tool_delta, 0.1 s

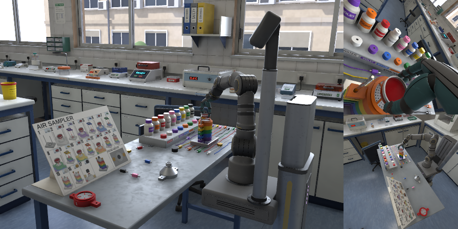R 198 432 1792, 0 100 0, -50 0 86, 53, tips 12 8 105, 17 77 108, 3 70 106. Base. Camera 606, 0 24 97, 100 -1 0

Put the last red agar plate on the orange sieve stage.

R500500510500501500485t499508499i500501500m500492499 B500500500
